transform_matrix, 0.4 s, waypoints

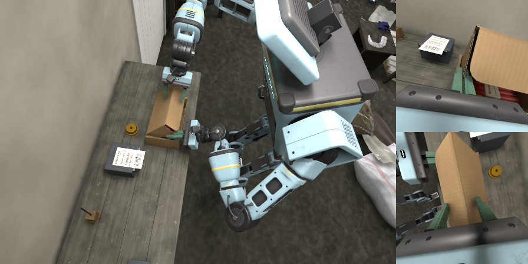R 462 -62 178, 13 34 -93, 98 -18 8, 60. L 476 78 109, 92 -14 -36, -14 -99 1, 3. Base. Camera 472 516 1022, -11 -44 -89, -99 4 10
right matrix: 0.137 0.982 0.133 0.462 0.924 -0.175 0.341 -0.062 0.358 0.076 -0.931 0.178; gripper: 0.060
left matrix: 0.363 -0.144 0.921 0.476 -0.039 -0.990 -0.139 0.078 0.931 0.014 -0.365 0.109; gripper: 0.003
base: 0.000 0.000 0.000

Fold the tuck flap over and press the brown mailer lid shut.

right matrix: 0.137 0.982 0.133 0.476 0.926 -0.175 0.336 -0.064 0.353 0.077 -0.932 0.162
left matrix: 0.358 -0.138 0.923 0.477 -0.037 -0.990 -0.133 0.078 0.933 0.013 -0.360 0.111; gripper: 0.004
